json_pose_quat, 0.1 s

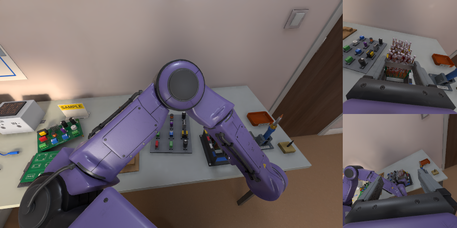R 384 -206 445, 65 68 -35, 61 -74 -30, 94. L 517 60 132, 68 63 -39, 68 -74 -1, 71. Base. Head 35 46. Camera 116 46 610, 57 40 -72, 57 -82 0
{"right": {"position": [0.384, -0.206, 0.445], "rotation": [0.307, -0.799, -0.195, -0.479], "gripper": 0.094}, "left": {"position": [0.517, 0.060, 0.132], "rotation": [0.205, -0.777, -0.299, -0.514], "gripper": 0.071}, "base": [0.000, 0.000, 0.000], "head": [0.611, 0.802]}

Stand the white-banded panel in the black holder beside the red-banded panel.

{"left": {"position": [0.516, 0.061, 0.119], "rotation": [0.205, -0.777, -0.298, -0.515], "gripper": 0.065}, "head": [0.609, 0.803]}
